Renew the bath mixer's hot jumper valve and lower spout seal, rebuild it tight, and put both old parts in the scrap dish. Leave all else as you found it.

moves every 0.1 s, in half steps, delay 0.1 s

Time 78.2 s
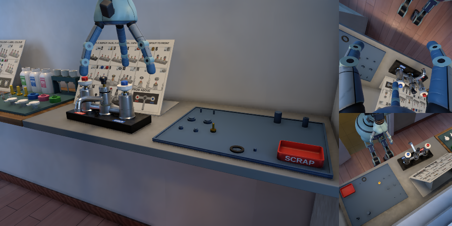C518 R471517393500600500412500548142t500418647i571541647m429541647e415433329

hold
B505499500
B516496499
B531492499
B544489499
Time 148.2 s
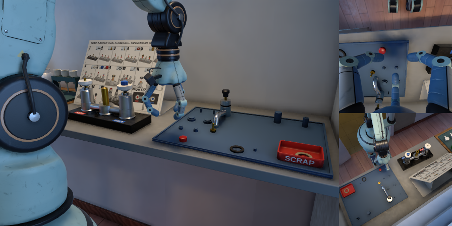C518 R497553416501600500451500587057t500464637i532518638m468518638e449435366

R425452553
R425456553t500500501
R425456553
R423454552
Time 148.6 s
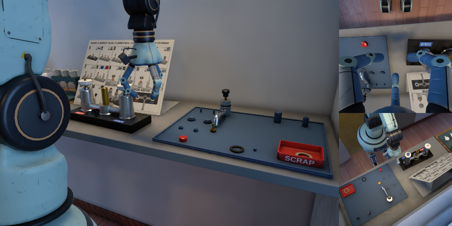C518 R480542428501600500451501587056t500464637i531518638m468518638e445434361

R425454553
R425456553
R424460555
R421462556
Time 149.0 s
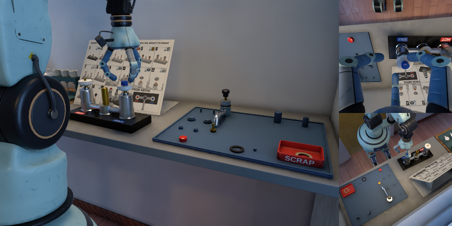C518 R462530441501600500451501587056t500464638i531518638m468518638e445434362

R420466558
R420474558
R416480560
R416490560
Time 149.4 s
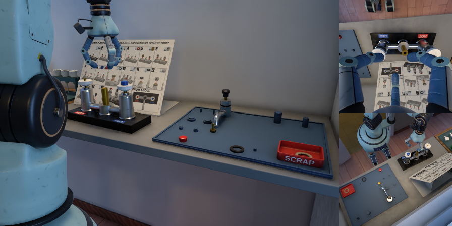C518 R446524452501600500451501587056t500464638i531518638m468518638e445435368

R420500558
R429510551
R441520542
R463530527
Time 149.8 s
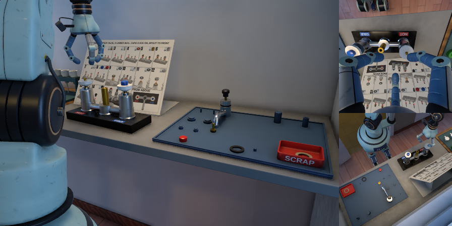C518 R429524464501600500451501587056t500464638i531518638m468518638e442439380

R480534514
R493528505
R497520501
R500510500
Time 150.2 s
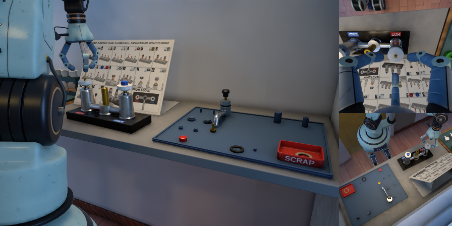C518 R423530468500600500451500587056t500464638i531518638m468518638e440441386

hold
hold
R500512500
R499526502
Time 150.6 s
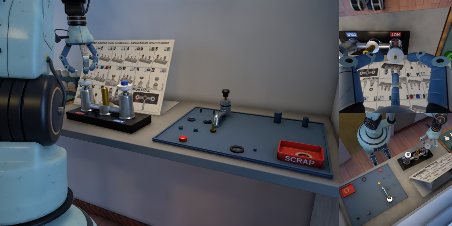C518 R423531468500600500451500587056t500464638i531518638m468518638e440441386

R499536502
R499538502
R500532500
R500526500
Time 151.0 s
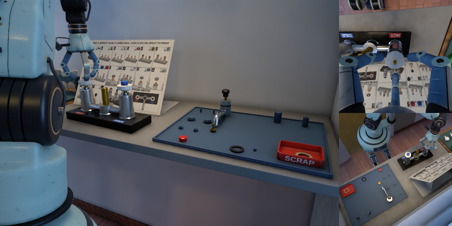C518 R423538469500600500451500587056t500464638i531518638m468518638e440443389

R502516501
R502510501
R500506500
hold
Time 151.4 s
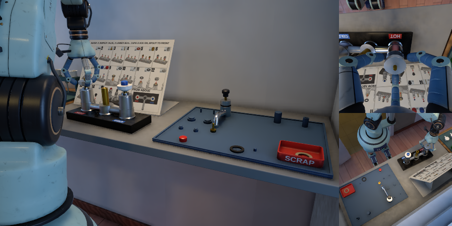C518 R423543469500600500451500587056t500464638i531518638m468518638e439443390

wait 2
Rt500504496i496498495m504498495
Rt500505494
Rt500504495i496498495m504498496
Ri497498498m504498498
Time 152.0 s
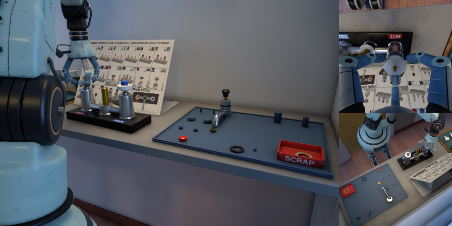C518 R423543468500600500451500587050t500467635i528516635m472516634e439443390

Ri497498499
Rt500501500i496497500m505497500
Rt500499503i498499499m502499499
Rt500503502i494497497m506496497
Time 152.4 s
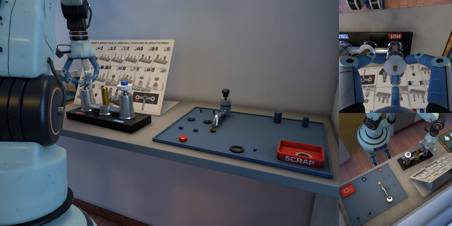C518 R423543469500600500451500587045t500468633i526515633m474515633e439443390

Rt500507499i490495494m510495494
Rt500509497i489495494m511494494
R500492500i490495495m510495495
R500478500i491495496
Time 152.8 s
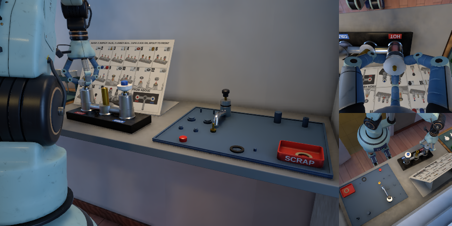C518 R423543469500600500451500587042t500469635i525514631m475514632e439443390

R500464500
R500452500
R504446498
R509446493
